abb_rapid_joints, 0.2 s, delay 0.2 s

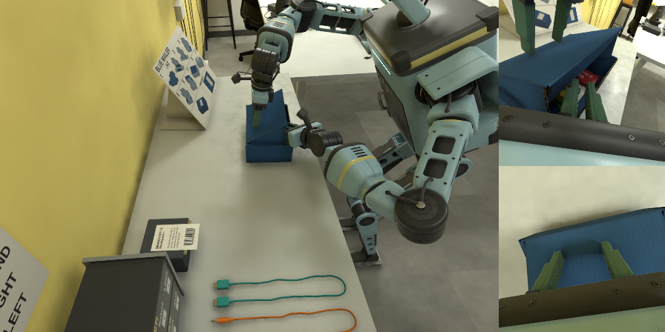R joints 131 3 -105 74 -82 77 70, 569 31 918, 15 0 -99, -1 -100 0, 60. L joints 83 59 -75 129 -123 19 10, 459 75 905, 41 -85 -35, -90 -44 1, 12. Torso joints 376. Base. Camera 588 888 1527, 1 -71 -70, -100 2 -3
T_ROB_R: MoveAbsJ [131.3,3.0,-105.0,74.0,-82.4,76.6,70.2], vmax, fine, tool0;
T_ROB_R: g_MoveTo 59.8;
T_ROB_L: MoveAbsJ [82.8,59.2,-74.6,128.7,-123.2,18.9,10.3], vmax, fine, tool0;
T_ROB_L: g_MoveTo 11.7;
Set_torso [376.3];
Set_base [0.0,0.0,0.0];

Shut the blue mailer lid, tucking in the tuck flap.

T_ROB_R: MoveAbsJ [130.1,2.9,-105.6,74.2,-82.8,75.8,70.5], vmax, fine, tool0;
T_ROB_R: g_MoveTo 60.1;
T_ROB_L: MoveAbsJ [80.3,59.3,-72.6,130.4,-126.3,19.8,12.5], vmax, fine, tool0;
T_ROB_L: g_MoveTo 11.9;
